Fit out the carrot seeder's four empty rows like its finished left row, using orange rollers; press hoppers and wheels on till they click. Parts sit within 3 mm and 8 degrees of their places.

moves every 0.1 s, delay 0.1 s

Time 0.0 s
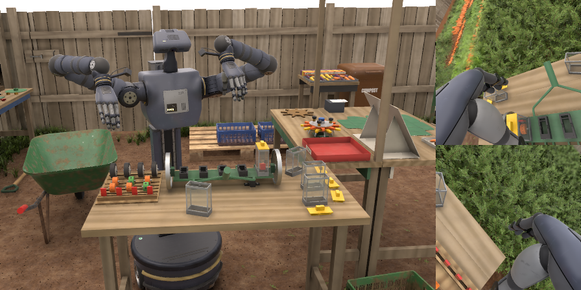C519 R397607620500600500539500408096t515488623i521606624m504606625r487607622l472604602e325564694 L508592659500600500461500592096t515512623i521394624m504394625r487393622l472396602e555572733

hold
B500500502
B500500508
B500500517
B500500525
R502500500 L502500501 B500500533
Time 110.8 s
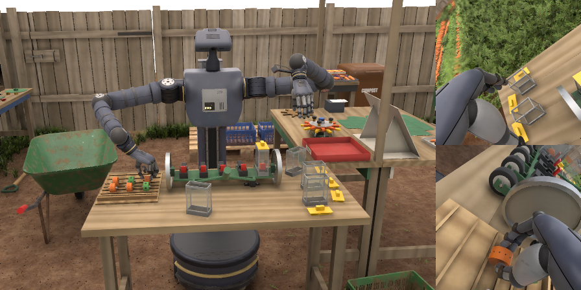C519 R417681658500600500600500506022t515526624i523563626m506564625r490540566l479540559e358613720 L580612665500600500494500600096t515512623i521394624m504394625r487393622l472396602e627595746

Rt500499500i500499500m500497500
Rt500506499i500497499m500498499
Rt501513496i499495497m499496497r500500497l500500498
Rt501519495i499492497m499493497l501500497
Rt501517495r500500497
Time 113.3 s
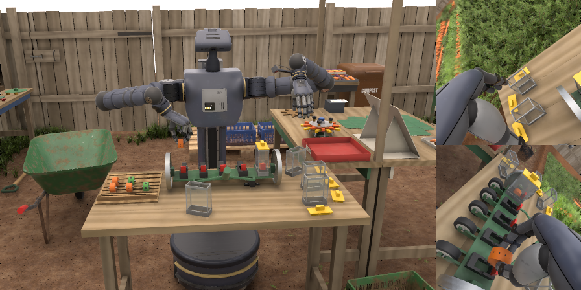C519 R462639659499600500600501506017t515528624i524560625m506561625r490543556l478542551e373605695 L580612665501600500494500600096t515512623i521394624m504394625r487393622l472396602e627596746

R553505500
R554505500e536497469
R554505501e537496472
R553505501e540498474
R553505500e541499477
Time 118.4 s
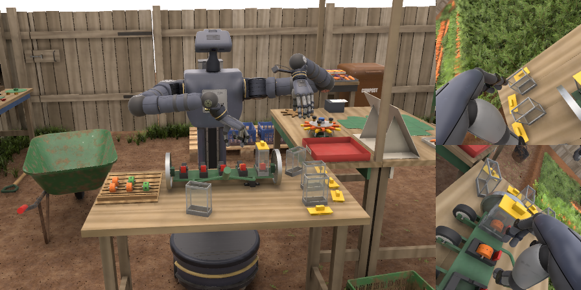C519 R511643657501600500600499504043t516517624i524575625m507576625r490541565l479539558e410605671 L580612665500600500494500600096t515512623i521394624m504394625r487393622l472396602e627596745

R449500492r500499501l500500502e459502518
R449500493e462504520
R449500492t499500500e463503522
R449501492500499501500
R449501492
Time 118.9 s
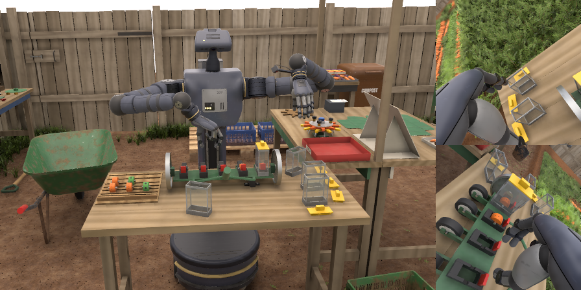C519 R483643653501600500600499504043t515517624i524575625m507576625r490540566l478539560e387606682 L580612665500600500494500600096t515512623i521394624m504394625r487393622l472396602e627596746

R449501492
R449500492
R449500492e477500524
R449501492e479499524
R450501492e481498523
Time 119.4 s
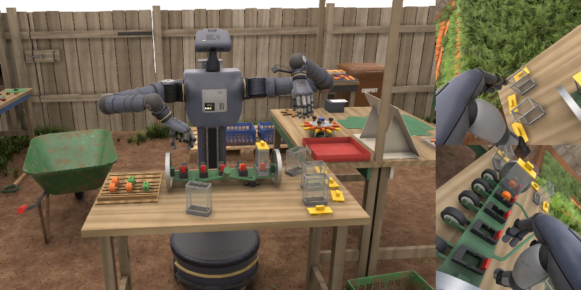C519 R455643649500600500600500505043t515517624i524575625m507576625r490540566l478539560e372608696 L580612665500600500494500600096t515512623i521394624m504394625r487393622l472396602e627596746

R451504493
R451507492500499500500
R453514493
R455521493
R457526493
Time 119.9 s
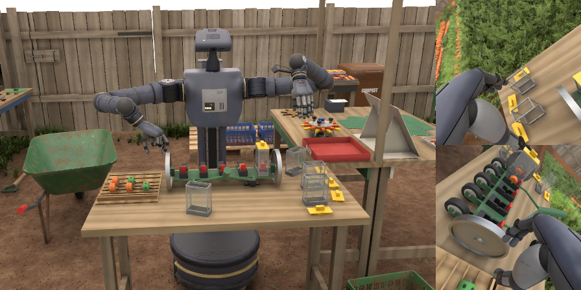C519 R427647645501600499600499506043t515517624i524575625m507576625r490540566l478539560e364609707 L580612665500600500494500600096t515512623i521394624m504394625r487393622l472396602e627596746

R459528493
R460530494
R464530495500499501500e498502504
R474526496
R484520497
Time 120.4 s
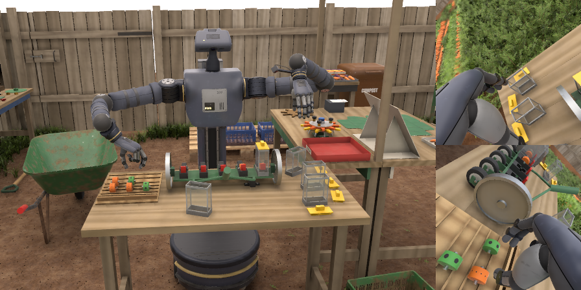C519 R403664642501600500600500507043t515517624i524575625m507576625r490540566l478539560e361612712 L579612665500600500494500600096t515512623i521394624m504394625r487393622l472396602e627596746

R493512500
hold
R500500500
hold
R501502500t500504500i500496500m500496500
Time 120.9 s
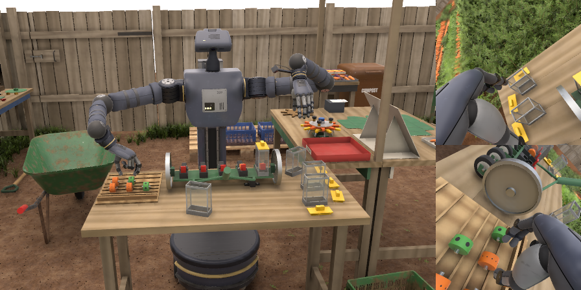C519 R401668641500600500600500507043t515517624i524575625m507576625r490540566l478539560e361613712 L580612665500600500494500600096t515512623i521394624m504394625r487393622l472396602e627596745

R501512500t500505500i500495500m500495500
R500522500i500495500m500495500
R500525500t500504500i500495500m500495500
R500523500t500503500i500495500m500495500
R500515500t500503500i500495500m500495500
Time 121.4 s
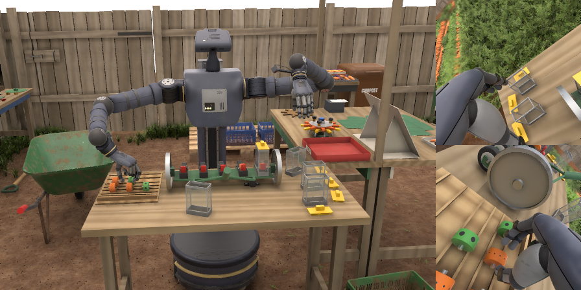C519 R401677641500600500600500507031t515523624i524569625m507569625r490540566l478539560e362615711 L579612665500600500494500600096t515512623i521394624m504394625r487393622l472396602e627596745

R500508500t500504500i500495500m500495500
R500503500t500504500i500495500m500495500
Rt500504500i500495500m500495500
Rt500504500i500495500m500495500
Rt500501500i499499500m500499500
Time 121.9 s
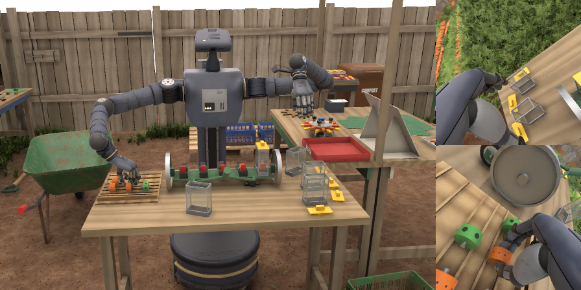C519 R401681641500600500600500507019t515527625i524561626m507562626r490540566l478539560e362617711 L580612665500600500494500600096t515512623i521394624m504394625r487393622l472396602e627596745

Rt501507498i499497498m499498498r500500499l500500499
Rt501514496i499494498m499495497r500500497l501500497
Rt502518495i499492498m499493497
Rt501516495i499492497r500500497l501501497
Rt501517495i498491497m500491497r500500497l501501497
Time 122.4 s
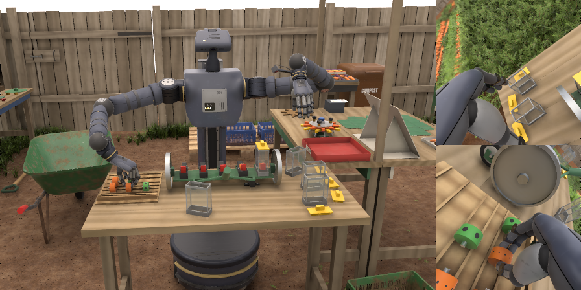C519 R401681641500600500600500507017t515529624i524561626m506561625r490540564l479539557e362617711 L580612665500600500494500600096t515512623i521394624m504394625r487393622l472396602e627596745

Rr500500497
Rr500500497l500500498
hold
Rr500501497l500500498
R501500501
hold
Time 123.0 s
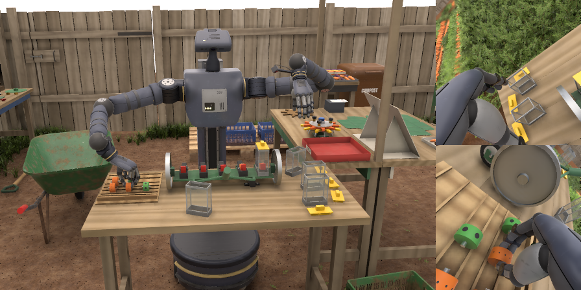C519 R401681641500600500600500507017t515529624i523561625m507561625r490541558l479540553e362617711 L580612665500600500494500600096t515512623i521394624m504394625r487393622l472396602e627596745

Rr500501498l500501499
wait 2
R500492500r499501499l500501499
R501483500
R506471501
R513463502
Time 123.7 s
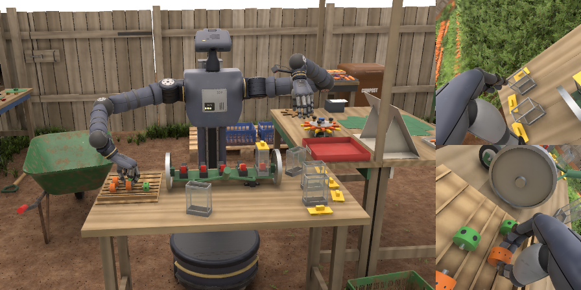C519 R401678641500600500600500507017t515529624i523561625m507561625r490542556l478542551e362616711 L579612665500600500494500600096t515512623i521394624m504394625r487393622l472396602e627596745

R523461504
R531462506e500489498
R536463506e502490495
R538465506e504490491
R538466507
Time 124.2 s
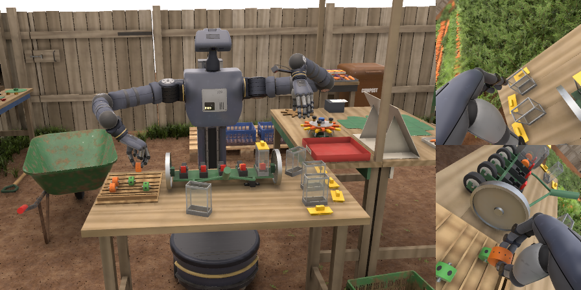C519 R414657643500600499600500507017t515529624i523561625m507561625r490542556l478542551e362610711 L580612665500600500494500600096t515512623i521394624m504394625r487393622l472396602e627595746

R538466507
R540469507
R542474507
R545484507
R548494508
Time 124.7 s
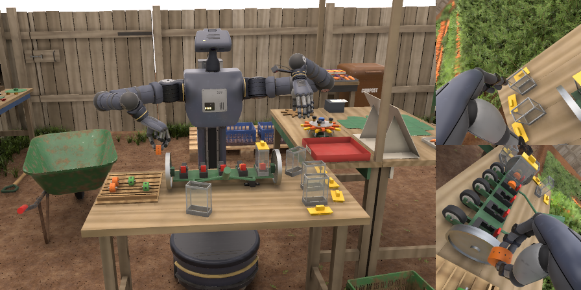C519 R436640647500600500600500507017t515529624i523561625m507561625r490542556l478542551e366606704 L580612665500600500494500600096t515512623i521394624m504394625r487393622l472396602e627596745

R549504509e517499479
R549510509e520501478
R550512509e522502477
R550513509e524502477
R549514508
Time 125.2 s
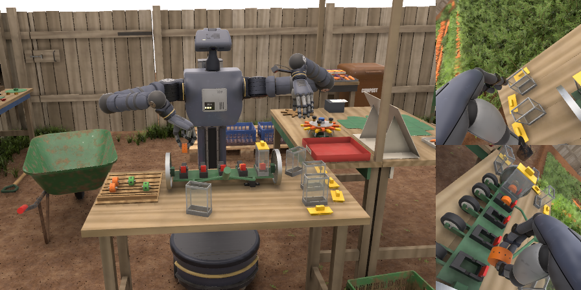C519 R463642652500600500600500507017t515529624i523561625m507561625r490542556l478542551e376607691 L579612665501600500494500600096t515512623i521394624m504394625r487393622l472396602e627595746

R549513508
R549514509
R548514509
R542518508e530503483
R534522506
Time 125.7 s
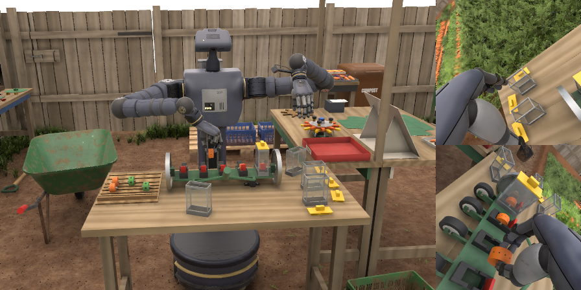C519 R493651656500600500600500507017t515529624i523561625m507561625r490542556l478542551e396609677 L580612665501600500494500600096t515512623i521394624m504394625r487393622l472396602e627596745

R520524503
R508522501
R502513500
R500504500
hold
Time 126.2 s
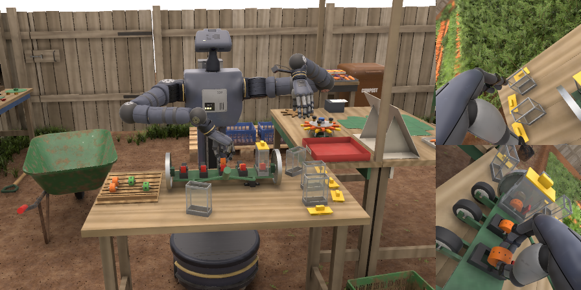C519 R501661657500600500600500507017t515529624i523561625m507561625r490542556l478542551e401613675 L579612665500600500494500600096t515512623i521394624m504394625r487393622l472396602e627596745

hold
hold
R499500500500501500500
R499500500500502499500
R500501500
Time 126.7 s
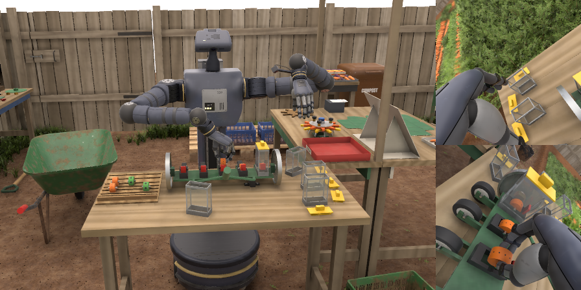C519 R501661657500600500600500506017t515529624i523561625m507561625r490542556l478542551e401614675 L580612665500600500494500600096t515512623i521394624m504394625r487393622l472396602e627596745

R500503500
R500504500
R500505500
R500505501t500516495r500501500
R500505501
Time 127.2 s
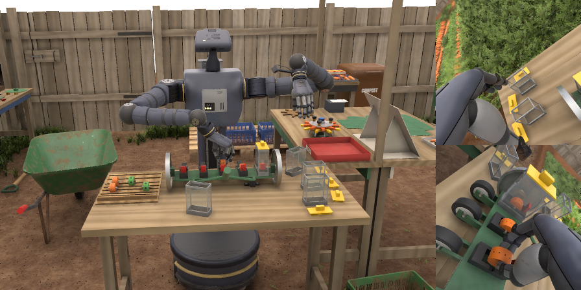C519 R501663657501600500600499505017t515529624i523561625m507561625r490542556l478542551e400615675 L580612665500600500494500600096t515512623i521394624m504394625r487393622l472396602e627596745

R500504500
R500504500
R500505500
R500505500
R500505500
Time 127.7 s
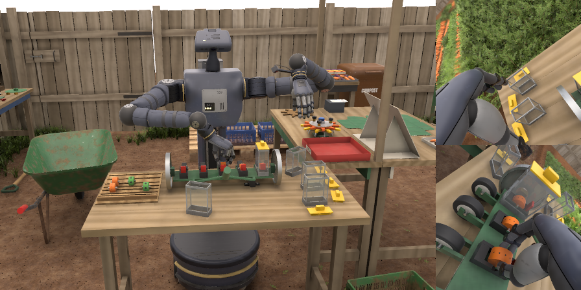C519 R501665657501600500600499505017t514529624i523560625m507561625r490543556l478542551e400616676 L580612665500600500494500600096t515512623i521394624m504394625r487393622l472396602e627596745

R500505500
R500505500
R500504500
hold
hold
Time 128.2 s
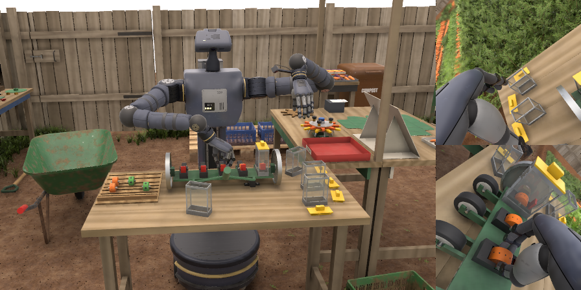C519 R501668657501600500600499505017t514529624i523560625m507561625r490543556l478542551e400618676 L580612665500600500494500600096t515512623i521394624m504394625r487393622l472396602e627596745

Rt501508498i500496499m500496498
R499500500t501500500i500499500m500499500
Rt500499500i500502500m500502500
Rt500498500i499503500m500503500
R500500500t500497500i500504500m500504500
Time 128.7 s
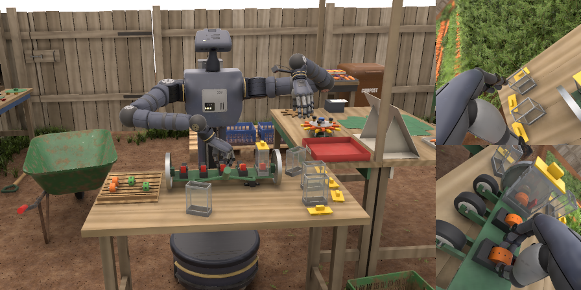C519 R501668657501600500600499505020t514527624i524562625m507562625r490543556l478542551e400617676 L580612665500600500494500600096t515512623i521394624m504394625r487393622l472396602e627596745

R500499500t500492500i500510500m500509500r500499502l500499501
R500492500t500491500i500512500m500512500r500500504l501497503
R499483500t500494500r500499504l500499504
R493473500t501498500i500505500r500498506l501499503
R484468500r500498505l500501504e488482504
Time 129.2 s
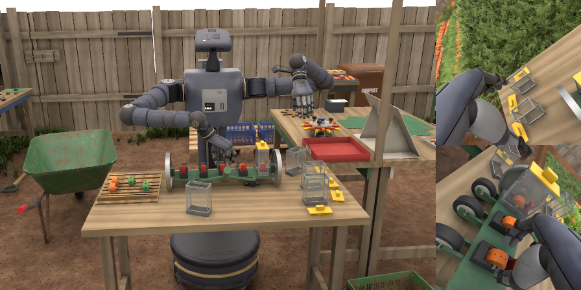C519 R500663657501600500600499505042t514518624i523575625m507575625r490542560l478540554e400616676 L580612665500600500494500600096t515512623i521394624m504394625r487393622l472396602e627596745

R471472500r500499504l501499504e475482511
R458480500l501499504e467490518
R451485500r500500502e464495523
R448486499l500500501
R447487499
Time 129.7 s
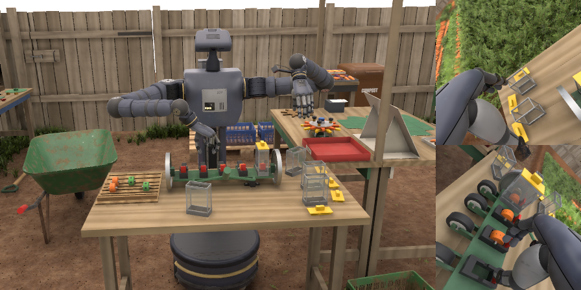C519 R477650657501600499600499505043t515518624i523576625m507576625r490540566l479539559e381609687 L579612665500600500494500600096t515512623i521394624m504394625r487393622l472396602e627596746

R447488499
R448489499501499501500
R448491499
R447493499e476493531
R446497499
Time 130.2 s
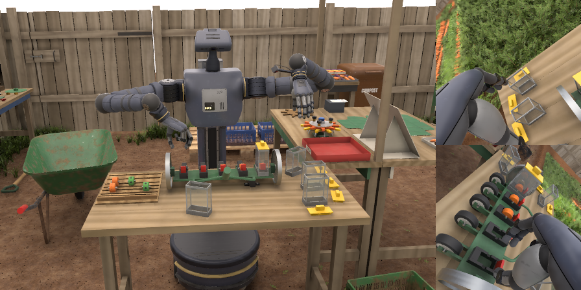C519 R448644657501600500600499506043t515518624i523576625m507576625r490540566l478539559e365607704 L580612665500600500494500600096t515512623i521394624m504394625r487393622l472396602e627596746

R447501499
R448507499
R448513498
R449517498
R450520499
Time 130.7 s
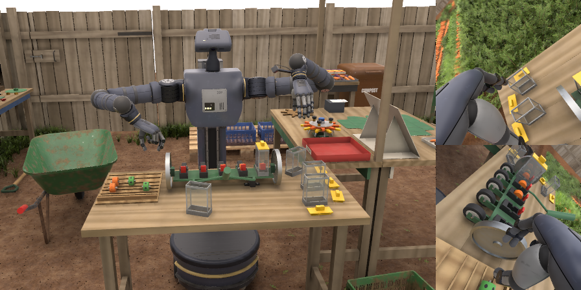C519 R422648657501600500600499506043t515518624i523576625m507576625r490540566l478539559e358607718 L580612665500600500494500600096t515512623i521394624m504394625r487393622l472396602e627596746

R451521499
R451521499
R451521499
R453523499500499501500
R457523499
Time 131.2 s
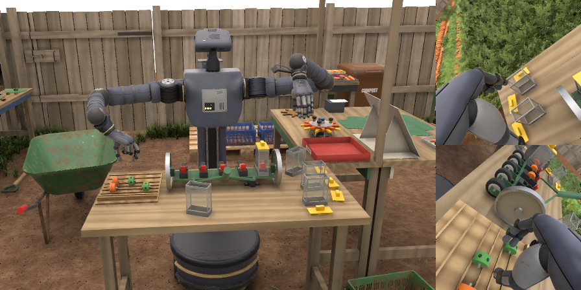C519 R395659656501600500600499506043t515518624i523576625m507576625r490540566l478539559e355608727 L580612665500600500494500600096t515512623i521394624m504394625r487393622l472396602e627596746

R469521500
R481518500
R492510500
R498503500
hold
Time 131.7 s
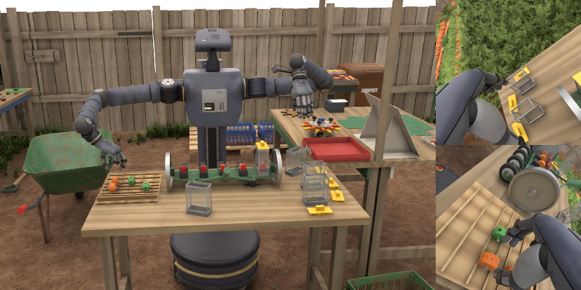C519 R382668656500600500600500507043t515518624i523576625m507576625r490540566l478539559e355609728 L580612665500600500494500600096t515512623i521394624m504394625r487393622l472396602e627596746

hold
R501512499t500505500i500495500m500495500
R501524499
R500527500i500495500m500495500e501501495
R500523500t500504500i500495500m500495500
R500514500i500495500m500495500
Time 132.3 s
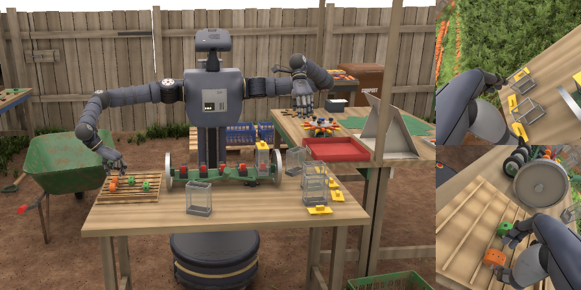C519 R382677656500600500600500507034t515522624i523571625m507571625r490540566l478539559e355610726 L579612665500600500494500600096t515512623i521394624m504394625r487393622l472396602e627596746

R500508501t500503500i500495500m500495500
R500503500t500504500i500495500m500495500
Ri500495500m500495500
Rt500504500i500494500m500495500
Rt500504500i500494500m500495500
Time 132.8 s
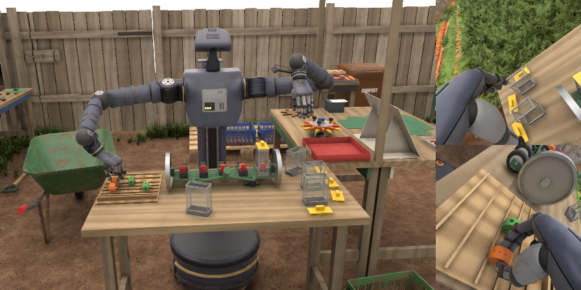C519 R382681656500600500600500507021t515527624i523563626m507563625r490540566l478539559e356611725 L580612665500600500494500600096t515512623i521394624m504394625r487393622l472396602e627596746

Rt500503499i500498499m499499499
Rt500510497i499496498m499497498r500500498l501500499
Rt501516495i499494497m499494497r500500497l501500497
Rt502518495i499492497m500492497
Ri499491497r500500497l501500497
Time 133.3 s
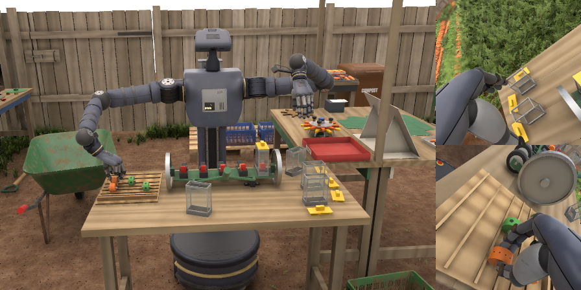C519 R382681656500600500600500507018t515529624i524561625m506562625r490540565l479539558e356611725 L580612665500600500494500600096t515512623i521394624m504394625r487393622l472396602e627596746

Rr500500497l501501497
R500499500
R500492500r500500497l500500498
R502483500l500500498
R508472500r500501497l500500498
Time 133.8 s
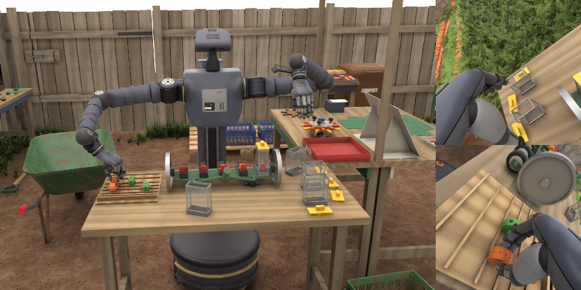C519 R382680656500600500600500507017t515529624i524561625m507561625r490540560l479540554e355610726 L579612665500600500494500600096t515512623i521394624m504394625r487393622l472396602e627596746

R516465501
R528464501
R539468500m499492496r500501498l500501499
R545471500
R546472500
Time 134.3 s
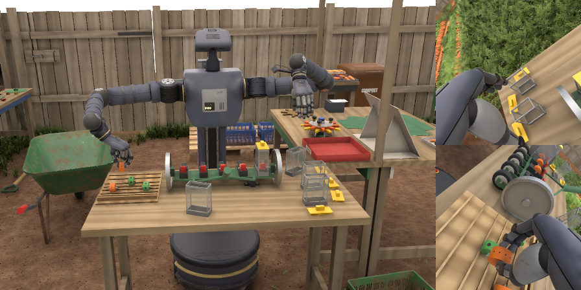C519 R394663656500600500600500507017t515529624i524561625m507561625r490541557l479540552e355608727 L579612665500600500494500600096t515512623i521394624m504394625r487393622l472396602e627596746

R546472500m500492497r499501499l500501499
R546472500
R547472501
R547472501e509494477
R547475500
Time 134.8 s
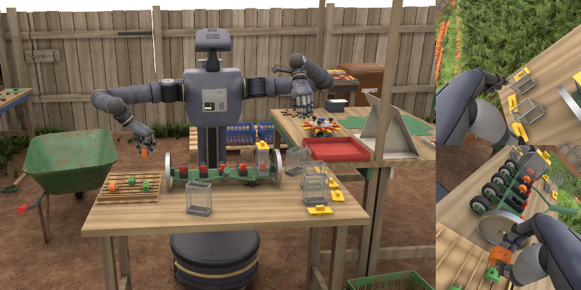C519 R420647656500600500600500507017t515529624i524561625m507561625r490542556l478541551e358608719 L579612665501600500494500600096t515512623i521394624m504394625r487393622l472396602e627596746

R549480500
R550490500
R551498500
R551508500
R551516501e522503472
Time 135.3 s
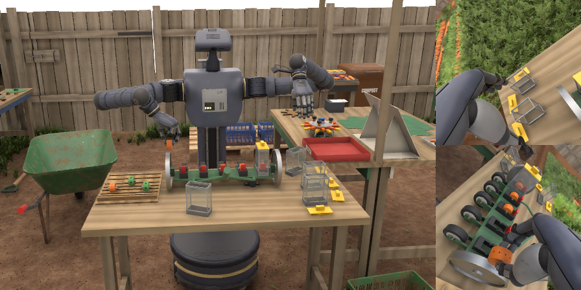C519 R447639656500600500600500507017t515529624i524561625m507561625r490542556l478542551e366606703 L580612665501600500494500600096t515512623i521394624m504394625r487393622l472396602e627596746

R549521501e524503473
R547523500
R542527500
R534530500
R521529501
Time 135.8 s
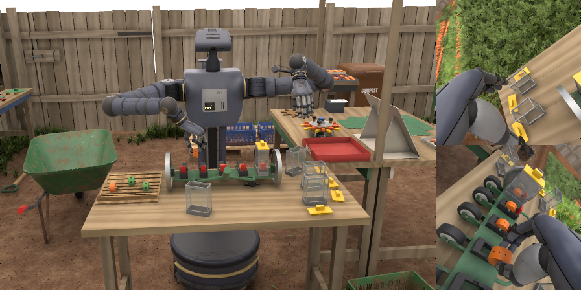C519 R475652656500600501600500507017t515529624i524561625m507561625r490542556l478542551e382611686 L580612665500600500494500600096t515512623i521394624m504394625r487393622l472396602e627596746

R510525501
R503514500
hold
hold
hold
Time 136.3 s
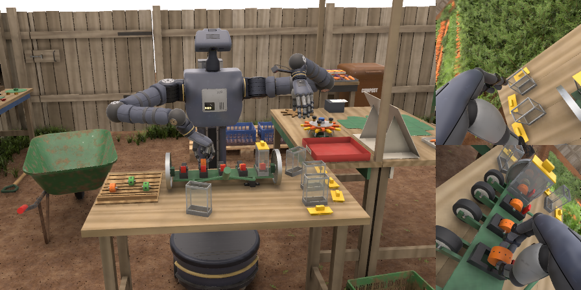C519 R479661656500600500600500507017t515529624i524561625m507561625r490542556l478542551e384614685 L579612665500600500494500600096t515512623i521394624m504394625r487393622l472396602e627596746

hold
R499500500500501500500
R499500500500502500500
R500502500
R500503500
R500504500
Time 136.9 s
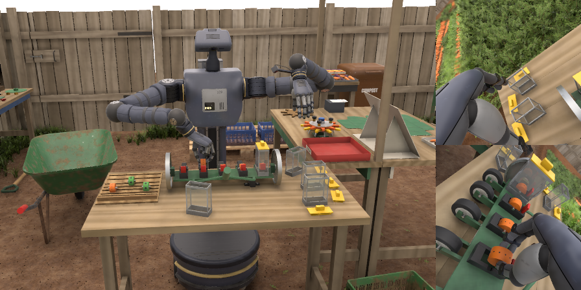C519 R479661656500600500600500505017t515529624i524561625m507561625r490542556l478542551e384614685 L580612665500600500494500600096t515512623i521394624m504394625r487393622l472396602e627596746

R500505500
R500505501t503517495r500501500
R500505501
R500505500e499497500
R500505500e500499500
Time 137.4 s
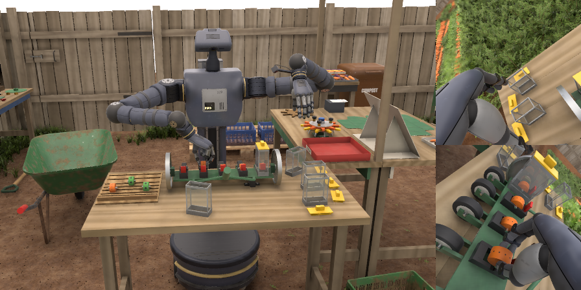C519 R479664656500600500600500505017t516529624i524561625m507561625r490543556l478542551e384616685 L580612665500600500494500600096t515512623i521394624m504394625r487393622l472396602e627596746

R500504500e500501500
R500504500
R500504500
R500505500
R500505500
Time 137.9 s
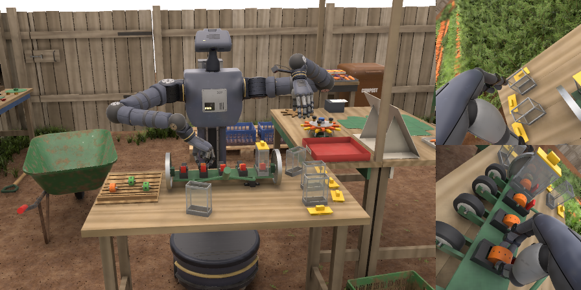C519 R479666656500600500600500505017t516529624i524561625m507561625r490543556l478542551e384616685 L580612665500600500494500600096t515512623i521394624m504394625r487393622l472396602e627596746

R500504500
hold
R500501501
hold
hold
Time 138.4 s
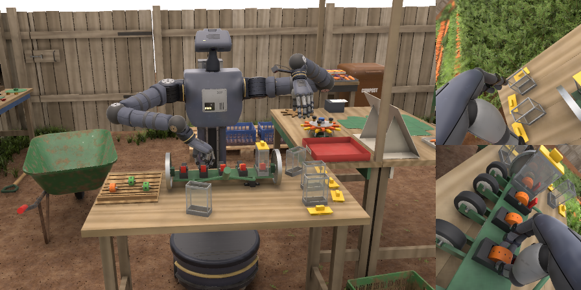C519 R479668656500600500600500505017t516529624i524561625m507561625r490543556l478542551e384617685 L580612665500600500494500600096t515512623i521394624m504394625r487393622l472396602e627596745

R500500500t501513497i498493498m499494498
R500499500t500504499i499498499m500498499
Rt500499500i500501500m500501500
Rt500498500i501502500m500502500
Rt500497500i501503500m500503500
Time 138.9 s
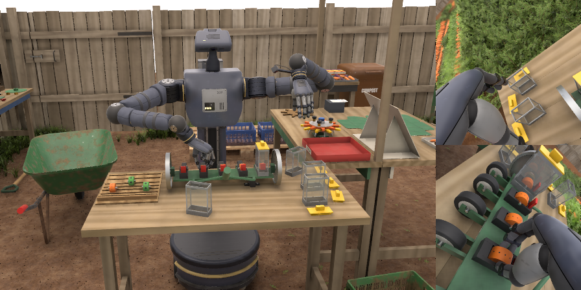C519 R479668656500600500600500505019t516528624i524562625m507562625r490543556l478542551e384617685 L580612665500600500494500600096t515512623i521394624m504394625r487393622l472396602e627596746

R500498500t500496500i500504500m500504500
R500492500t500490500i500512500m500512500r500498503l500499503
R499484500t500493500m500511500r500497504
R494474499r500499505l501498506
R488468499r500499503l501499503
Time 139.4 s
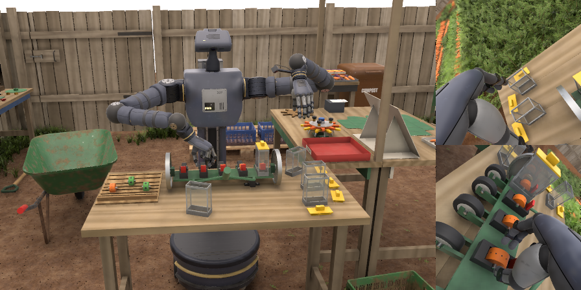C519 R479664656500600500600500505039t516519624i524573625m507573625r490541558l478541553e384615685 L580612665500600500494500600096t515512623i521394624m504394625r487393622l472396602e627596746

R476468496r500500502
R464473494r500500502l500500502
R457478492r500500502e478490520
R455481492r500500502e479491521
R454484492r500500502l500500502e480494522
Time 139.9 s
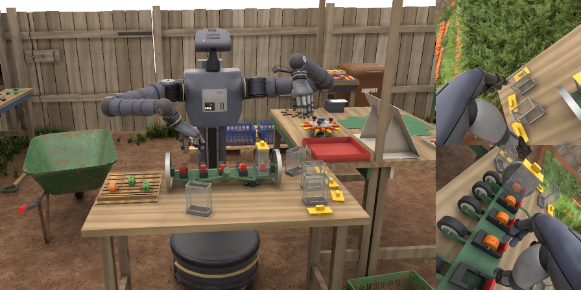C519 R464649653500600500600500505042t515518624i524575625m507576625r490541563l478539557e375609693 L580612665500600500494500600096t515512623i521394624m504394625r487393622l472396602e627596746

R452489492r500500502e482494521
R451495492500499501500m499500500r500500502l501500501
R451499491l501500501
R451505491
R452510492
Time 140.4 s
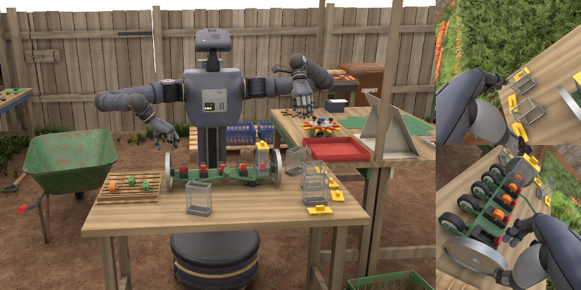C519 R435644649500600500600500506042t515518624i524575625m506576625r490541566l479539560e364608707 L580612665500600500494500600096t515512623i521394624m504394625r487393622l472396602e627596746

R453515492
R454518492
R455520492
R455520492500499500500e496500508
R454520492
